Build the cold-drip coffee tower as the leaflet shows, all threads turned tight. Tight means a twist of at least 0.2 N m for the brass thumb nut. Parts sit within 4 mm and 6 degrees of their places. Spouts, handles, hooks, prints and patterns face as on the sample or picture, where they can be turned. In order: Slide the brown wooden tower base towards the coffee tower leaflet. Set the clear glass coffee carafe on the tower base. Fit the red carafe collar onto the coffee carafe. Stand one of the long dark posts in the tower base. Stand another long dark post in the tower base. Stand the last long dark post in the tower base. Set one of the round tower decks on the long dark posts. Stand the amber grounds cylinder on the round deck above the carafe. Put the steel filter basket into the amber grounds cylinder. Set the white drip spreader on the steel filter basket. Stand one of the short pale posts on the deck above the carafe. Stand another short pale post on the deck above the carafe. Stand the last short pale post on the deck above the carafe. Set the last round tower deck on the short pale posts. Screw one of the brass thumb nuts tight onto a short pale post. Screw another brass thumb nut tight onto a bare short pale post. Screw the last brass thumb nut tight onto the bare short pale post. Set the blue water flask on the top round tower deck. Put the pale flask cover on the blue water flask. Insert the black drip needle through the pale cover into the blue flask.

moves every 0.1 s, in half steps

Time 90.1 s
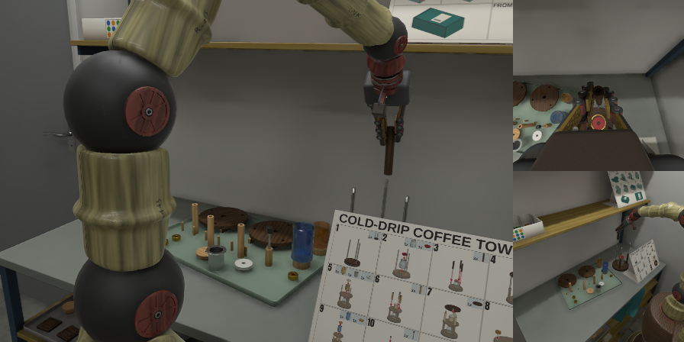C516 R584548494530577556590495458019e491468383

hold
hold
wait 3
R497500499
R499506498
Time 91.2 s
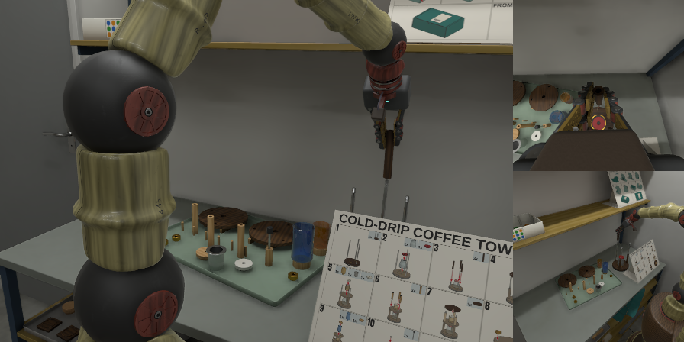C516 R584550494530577556590495458019e491468383

R498508497
R497508499
R497504499
hold
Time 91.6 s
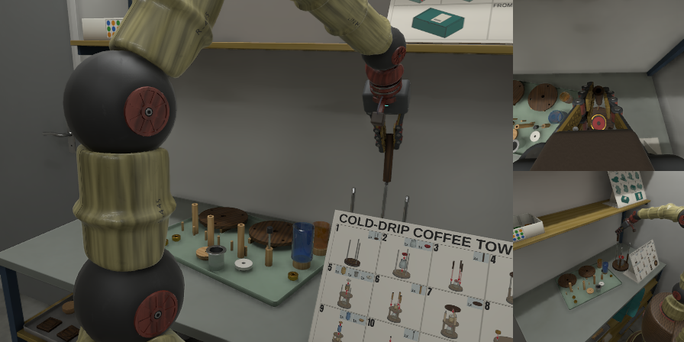C516 R584553495530577556590495458019e491469384

hold
hold
R496500498
R494504499
R494508499
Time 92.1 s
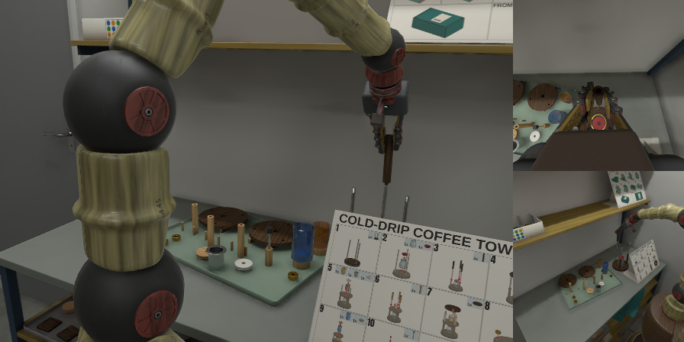C516 R584553495530577556590495458019e491469384

R496510498
R499516496502500503500
R504522495505500507500
R505530494
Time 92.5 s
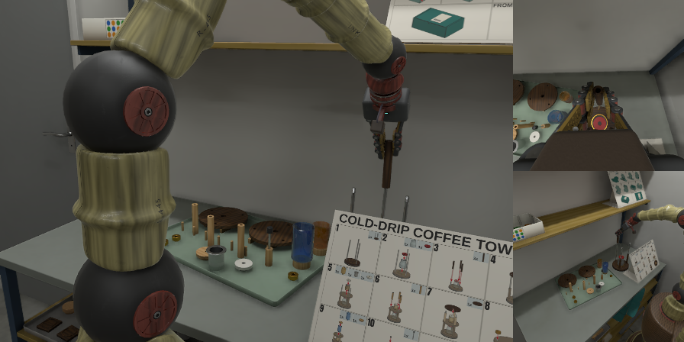C516 R585557494529577557590498457019e493470385

R504538495502500503500
R499558498
R497578499
R497592499
